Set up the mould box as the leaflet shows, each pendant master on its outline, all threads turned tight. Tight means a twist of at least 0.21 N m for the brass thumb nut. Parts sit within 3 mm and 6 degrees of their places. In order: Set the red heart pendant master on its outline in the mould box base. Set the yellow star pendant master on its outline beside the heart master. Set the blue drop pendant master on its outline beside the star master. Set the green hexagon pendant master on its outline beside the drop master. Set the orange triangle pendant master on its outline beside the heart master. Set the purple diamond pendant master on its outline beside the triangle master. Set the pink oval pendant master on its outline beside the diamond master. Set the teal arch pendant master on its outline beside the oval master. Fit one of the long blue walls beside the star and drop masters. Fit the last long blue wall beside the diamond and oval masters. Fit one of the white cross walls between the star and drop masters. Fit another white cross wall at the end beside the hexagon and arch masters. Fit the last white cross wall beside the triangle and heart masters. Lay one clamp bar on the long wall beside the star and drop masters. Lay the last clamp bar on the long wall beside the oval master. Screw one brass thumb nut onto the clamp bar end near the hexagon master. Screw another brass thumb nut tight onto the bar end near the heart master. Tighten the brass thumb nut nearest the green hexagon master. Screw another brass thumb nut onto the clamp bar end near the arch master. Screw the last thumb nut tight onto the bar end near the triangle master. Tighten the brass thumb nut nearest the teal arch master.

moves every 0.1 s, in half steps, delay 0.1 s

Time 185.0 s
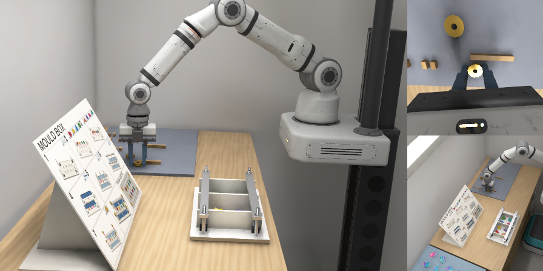C515 R453633632500600500599499510027e518510652

hold
R500500500
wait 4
R500484500
R501464498
R506436495500494500500
R518418486500482500500
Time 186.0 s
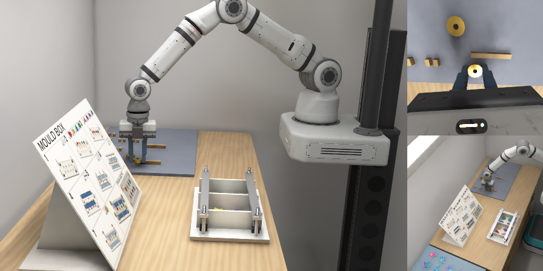C515 R454627631501600500599499511027e521507652

R538416466500456500500
R559428447500428500500
R574450433500408500500
R579468430500402500500
R582484429501400498500
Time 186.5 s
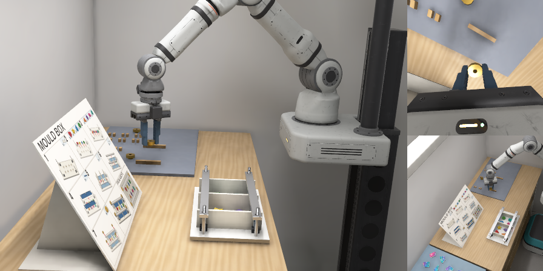C515 R468611619500600501575500566027e534493648

R582490426501398498500
R582494426498396499500
R582498426498396499500
R583500428498398499500
R584500426500400500500
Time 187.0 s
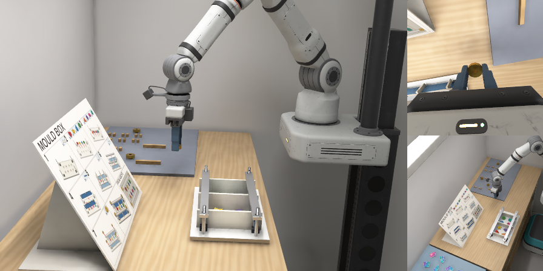C515 R488610601500600501496499600027e545488639

R583500425500412500500
R579504430500430500500
R559512447498458499500
R536518470498480499500
R514514488
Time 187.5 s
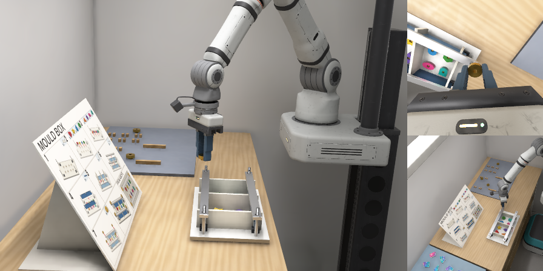C515 R504611587500600501448499585027e552486633

R505506496
hold
hold
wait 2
R500504500
R500508500
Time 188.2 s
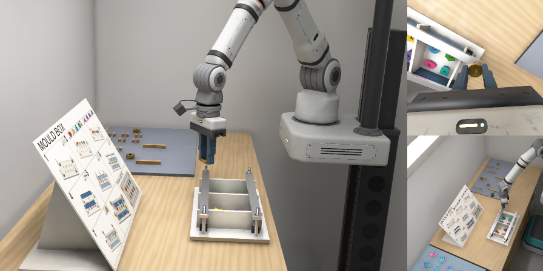C515 R506613586500600500447500585027e552487631

R500510500
R500506500
R502506501
R502506501
R500506500
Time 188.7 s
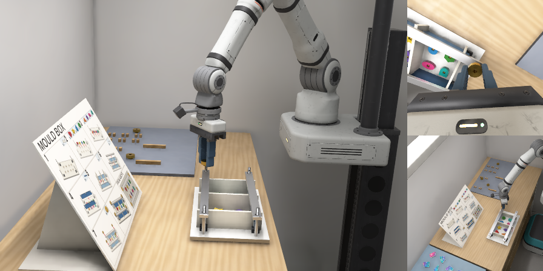C515 R506615586500600500447500585027e552488630

R500506500
hold
hold
hold
R500504500
R500508500
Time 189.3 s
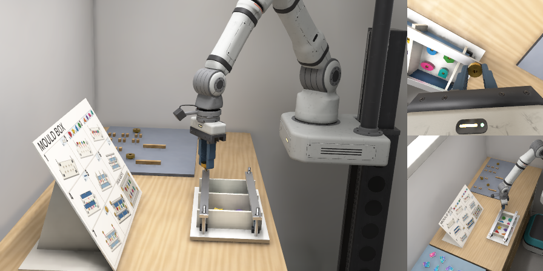C515 R506616586500600500447500585027e551488630

R500510500
R500508500
R500506500
R500504500500508500500
R500504500500548500500
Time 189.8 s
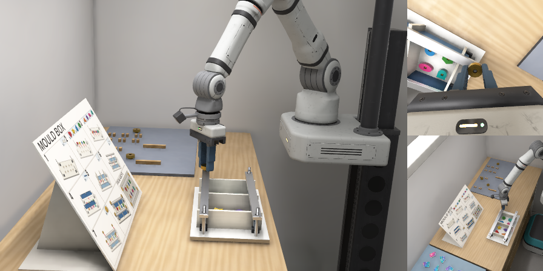C515 R506618586500600500447500585027e550490629

R500504500500590500500
R500504500500616500500
R500504500500622500500
R500502500500624500500
R500502500500624500500
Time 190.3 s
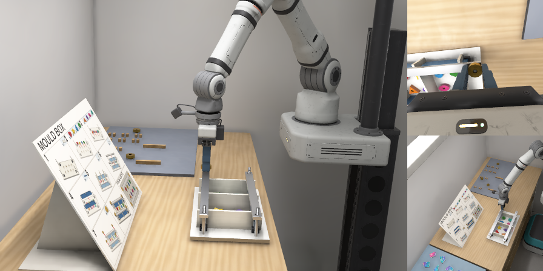C515 R506618586500600500525499597027e550490629

R500502500500624500500
R500502500500622500500
R500502500500622500500
R500502500500624500500
R500502500500624500500
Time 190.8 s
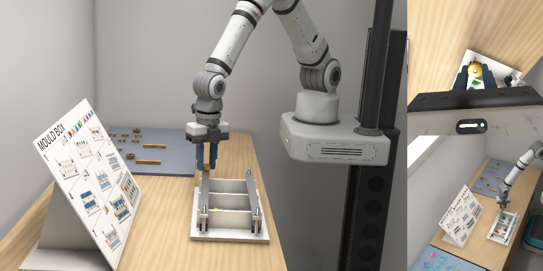C515 R506618586500600500596500527027e550490629

R500502500500624500500
R500502500500622500500
R500502500500622500500
R500502500500622500500
R500502500500624500500
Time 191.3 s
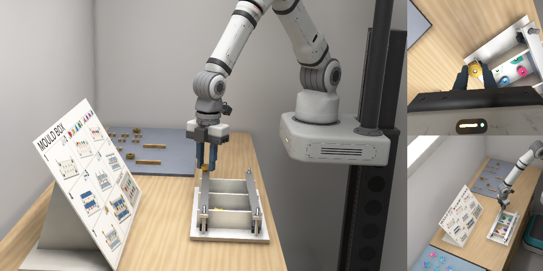C515 R506618586500600501578500438027e550490629

R500502500500624500500
R500502500500624500500
R500502500500622500500
R500502500500622500500
R500502500500624500500
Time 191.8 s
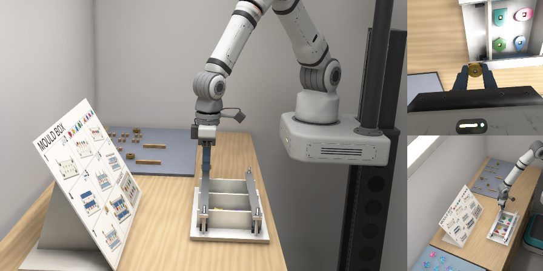C515 R506618586500600501475501403027e550490629

R500502500500624500500
R500502500500624500500
R500502500500622500500
R500502500500624500500
R500502500500624500505
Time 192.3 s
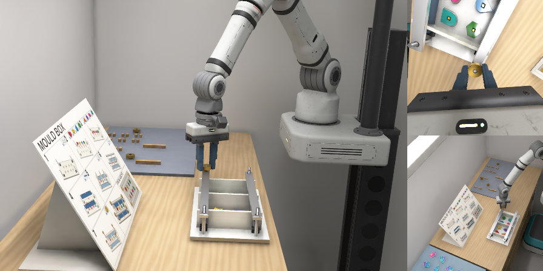C515 R506618586500600501407501463027e550490629

R500502500500624500500
R500502500500614500500
R500500500500576500500
R500500500500534500500
hold
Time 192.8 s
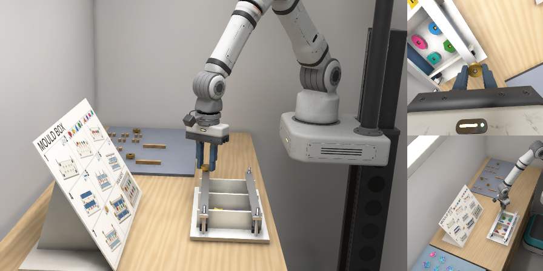C515 R506618586500600501417500555027e550490629

hold
hold
hold
R500502500500454500510
R500502500500406500508
R500502500500380500500
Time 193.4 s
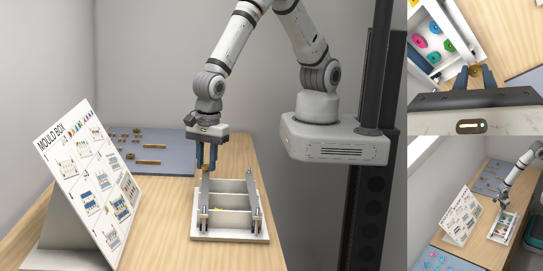C515 R506618586500600501408500540031e550490629

R500500500500378500500
R500498500500378500500
R500498500500378500500
R500498500500378500500
R500500500500378500500
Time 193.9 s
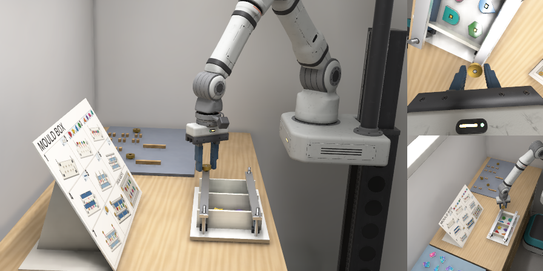C515 R506618586500600501426501432035e550490629

R500500500500378500500
R500500500500378500500
R500500500500378500500
R500500500500378500500
R500500500500378500500
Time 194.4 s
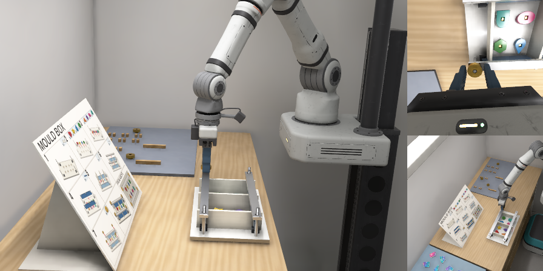C515 R505618586500600500512500401035e550490629

R500500500500378500500
R502500501500378500500
R502500501500378500500
R500498500500378500500
R500498500500378500500
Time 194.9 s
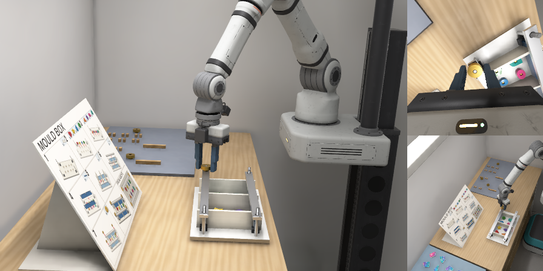C515 R506618586500600500595500470035e550490629

R500500500502378501500
R500500500502378501500
R500500500500378500500
R500500500500380500500
R500500500500380500500
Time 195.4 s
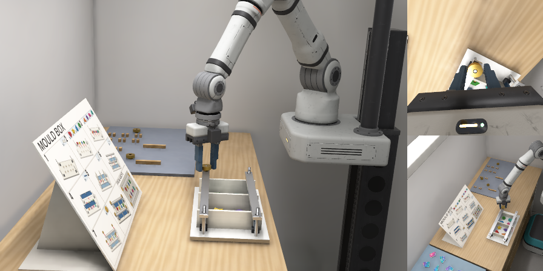C515 R505618586500600501574499568035e550490629

R501500498500378500500
R500498500500378500500
R500500500500392500489
R500500500500470500500
R500500500500558500500
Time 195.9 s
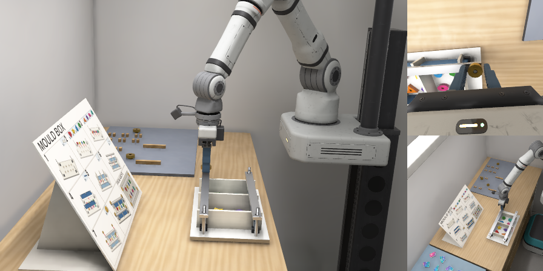C515 R506618586500600501496499600033e550490629

R500498500499612502500
R500498500499622502500
R500498500500622500492
R500498500500622500500
R500498500500622500500
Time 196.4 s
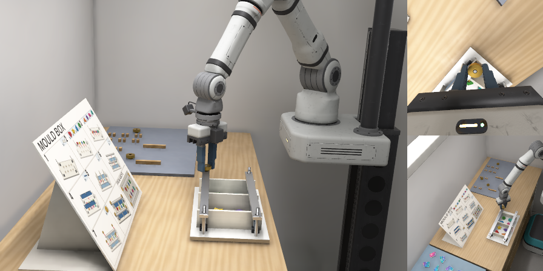C515 R506619586500600501584500555029e550490629

R500498500500622500500
R500498500500622500500
R500498500500622500500
R500498500500622500500
R500498500500622500500
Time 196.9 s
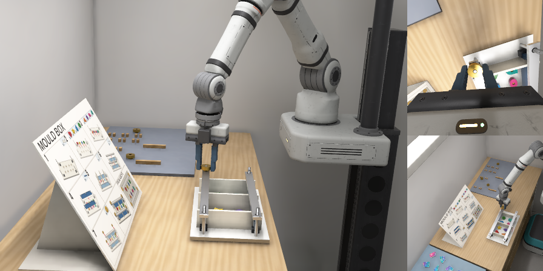C515 R506619586500600501593500465029e550490629

R500498500500622500500
R500498500499622502500
R500498500499622502500
R500498500500622500500
R500498500500622500500
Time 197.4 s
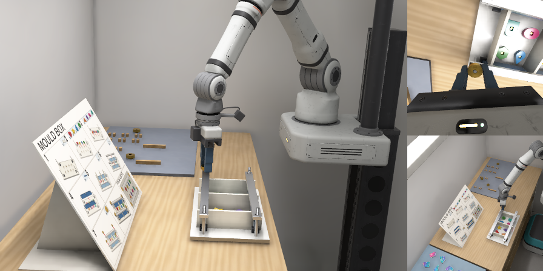C515 R506619586500600501516501401029e550490629

R500498500500624500500
R500498500500622500500
R500498500500622500500
R500498500500622500500
R500498500500622500500
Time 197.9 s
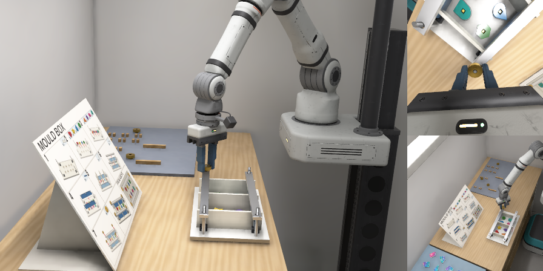C515 R506619586500600501423501437029e550490629

R500498500500622500500
R500498500500622500500
R500498500500622500500
R500498500500616500500
R500496500500576500500
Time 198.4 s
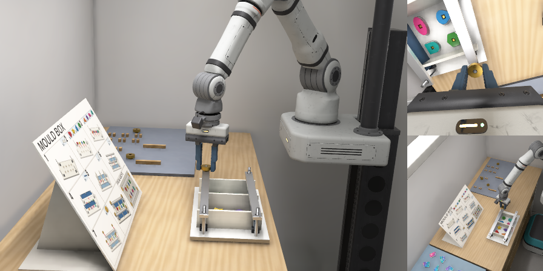C515 R506619586501600501406500535029e550490629

R500496500500532500500
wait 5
R500494500
hold
hold
R500494500499454502510
R500494500499408502507
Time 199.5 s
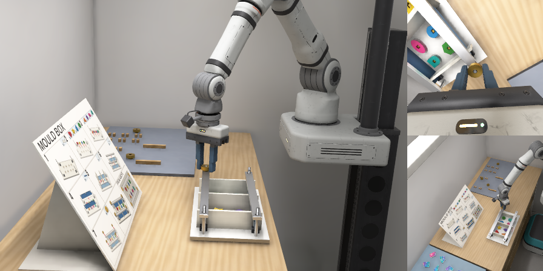C515 R506619586501600501417500555029e550490629

R500494500500380500500
R500496500500378500500
R500502500500378500500
R502502501500378500500
R502500501500378500500
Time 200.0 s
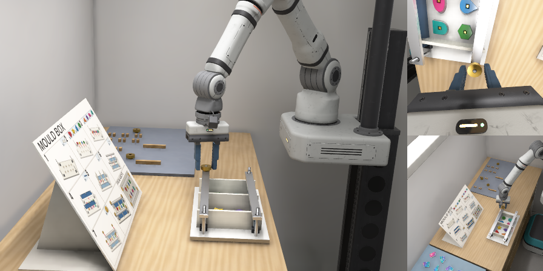C515 R505618586500600500405500468036e550489629

R502500501500378500500
R500500500500378500500
R500500500502378501500
R500498500502378501500
R500500500500378500500
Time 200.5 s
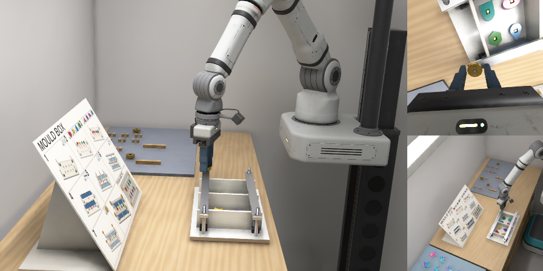C515 R505618586500600500490500400036e551489629

R500500500500378500500
R500500500500378500500
R502498501500378500500
R502498501500378500500
R500500500502378501500
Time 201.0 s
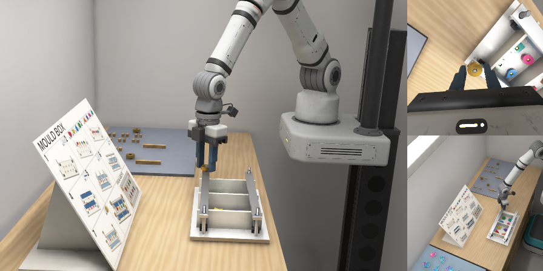C515 R506618586500600500575500434036e550489629

R500500500502378501500
R500500500500378500500
R500500500500378500500
R500500500500378500500
R500500500500378500500
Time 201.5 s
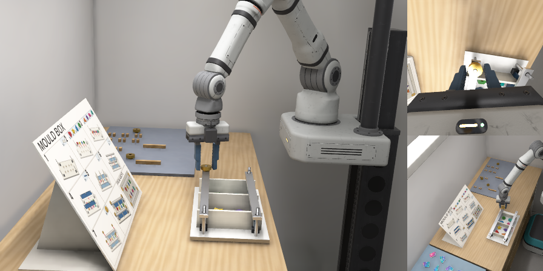C515 R505618586500600500595500532036e550490629

R500498500500378500500
R500498500500378500500
R500500500500378500500
R500500500500394500488
R500500500500472500500
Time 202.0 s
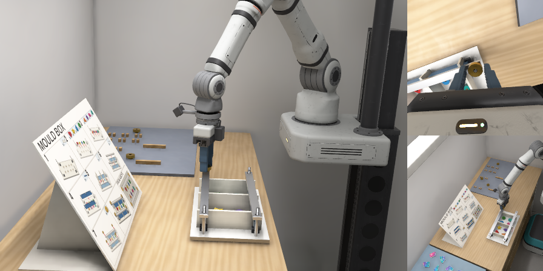C515 R506618586501600501510499600036e550490629

R500498500499558502500
R500500500499610502500
R500500500500622500500
R500500500500622500495
R501498498500622500500
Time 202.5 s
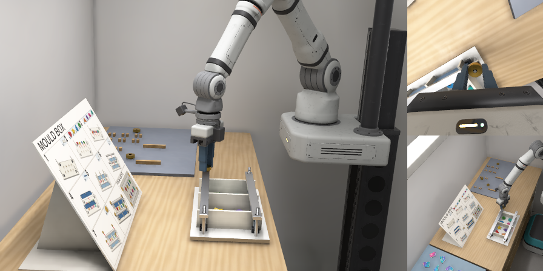C515 R505618586500600500554500584028e550490629

R501498498500622500500
R501498498500622500500
R501498498500622500500
R501498498500622500500
R498498499500622500500
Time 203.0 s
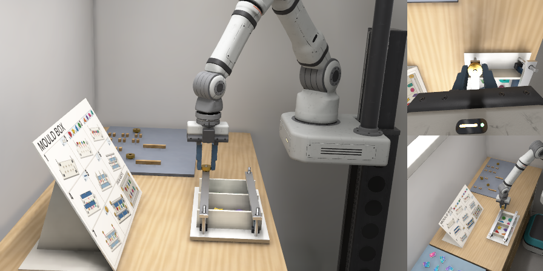C515 R506618586500600501600500495027e550490629

R498498499500622500500
R498498499500622500500
R498498499499622502500
R498498499499622502500
R498498499499622502500
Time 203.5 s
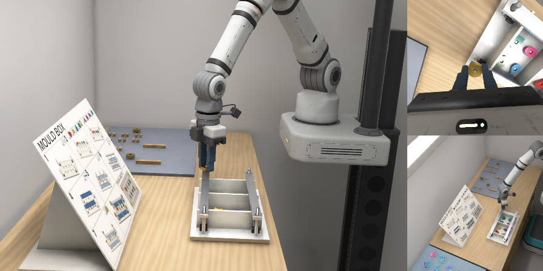C515 R506618586500600501546501411027e550490629

R498498499500622500500
R498498499500622500500
R498498499500622500500
R500498500499622502500
R500498500499622502500
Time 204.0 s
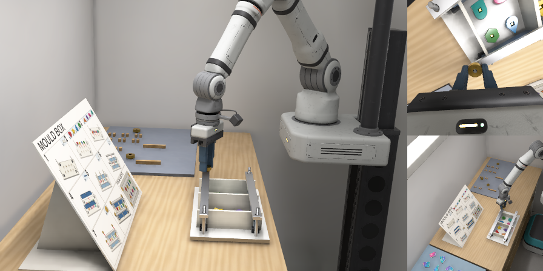C515 R506618586500600501437501422027e550490629

R500498500500622500500
R500498500500624500500
R500498500500624500500
R500498500500622500500
R500498500500614500500
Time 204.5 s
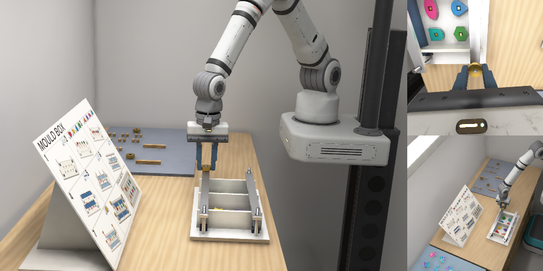C515 R506618586500600501400500505027e550490629

R500498500500576500500
hold
R500498500500506500500
hold
hold
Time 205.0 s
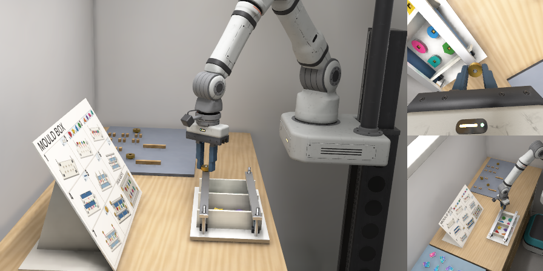C515 R506618586500600501417500556027e550490629

R500498500500456500510
R500498500500412500508
R500498500500388500500
R502498501500386500500
R500500500500386500500
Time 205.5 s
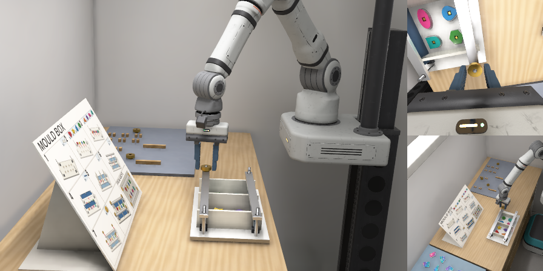C515 R505618586500600501400500503035e550490629

R500500500500386500500
R500500500500386500500
R500500500500386500500
R502500501500386500500
R502500501500386500500
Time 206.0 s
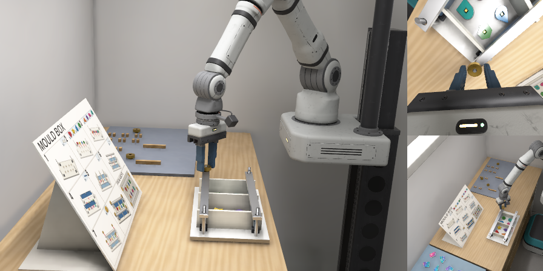C515 R505618586500600501442500419035e550490629

R500498500500386500500
R500498500500386500500
R500500500500386500500
R500500500500386500500
R500500500500386500500
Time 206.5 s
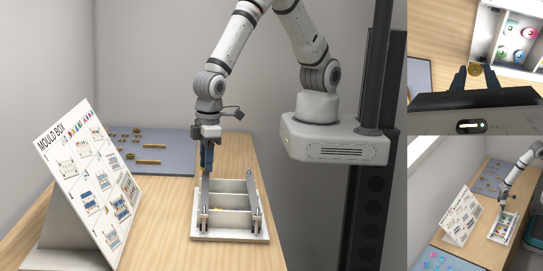C515 R506618586500600500544500410035e550489629

R500500500500386500500
R500500500500386500500
R500500500502386501500
R500500500502386501500
R502500501500386500500
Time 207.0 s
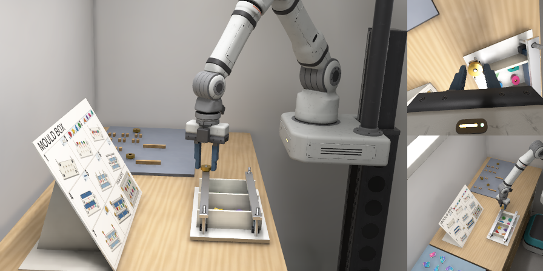C515 R505618586500600501597500477035e550490629

R500498500500386500500
R500498500500386500500
R500498500500386500500
R500500500500386500500
R500500500500386500500
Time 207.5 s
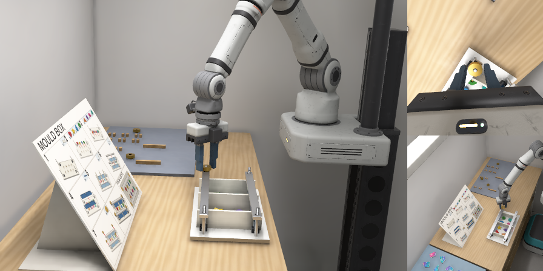C515 R506618586500600501573499568035e550490629

R500500500500400500489
R500500500500472500500
R500500500500554500500
R500500500500604500500
R500500500500614500500
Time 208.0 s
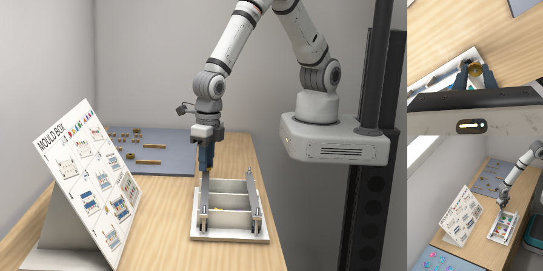C515 R506618586500600501563499578028e550490629

R500500500500614500495
R500500500500614500500
R500500500500614500500
R500498500500614500500
R500498500500614500500
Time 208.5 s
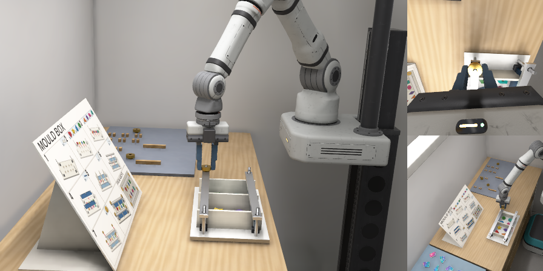C515 R506618586500600500600500491027e550490629

R500498500500616500500
R500498500500616500500
R500498500500614500500
R500498500500614500500
R500498500500614500500
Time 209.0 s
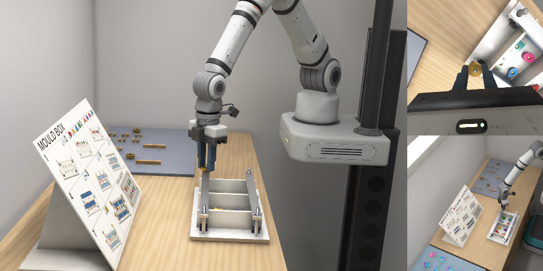C515 R506618586500600500556500417027e550490629

R500498500500614500500
R500498500500614500500
R500498500500614500500
R500498500500614500500
R500498500500614500500
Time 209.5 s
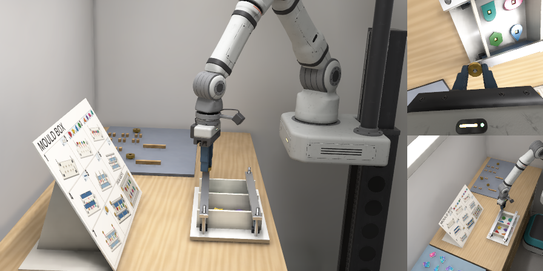C515 R506618586500600500463500407027e550490629

R500498500500614500500
R500498500500614500500
R500498500500614500500
R500498500500614500500
R500498500500614500500
